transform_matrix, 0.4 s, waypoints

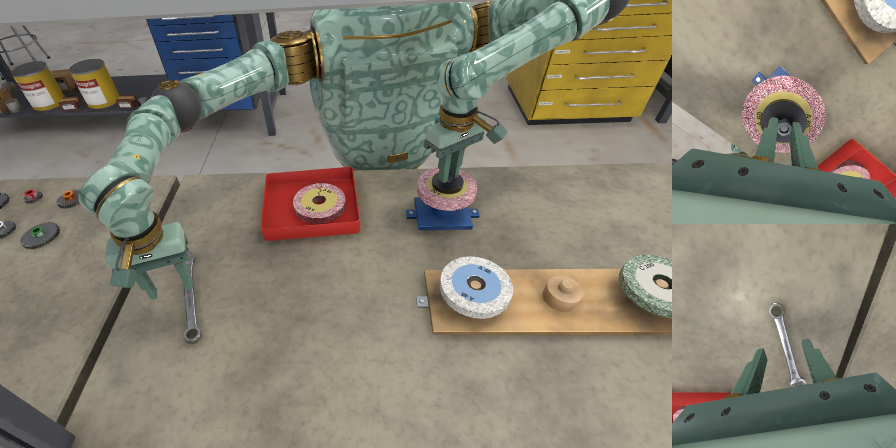R 542 -553 111, -1 0 -100, 7 -100 0, 50. L 407 19 122, 1 0 -100, 28 -96 0, 18. Base. Camera 1036 -335 678, -70 12 -71, 22 97 -6
right matrix: 0.998 0.070 -0.005 0.542 0.070 -0.998 0.001 -0.553 -0.005 -0.001 -1.000 0.111; gripper: 0.050
left matrix: 0.960 0.281 0.008 0.407 0.281 -0.960 0.001 0.019 0.008 0.002 -1.000 0.122; gripper: 0.018
base: 0.000 0.000 0.000

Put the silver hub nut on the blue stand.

left matrix: 0.960 0.281 0.007 0.408 0.281 -0.960 0.001 0.020 0.007 0.001 -1.000 0.120; gripper: 0.030
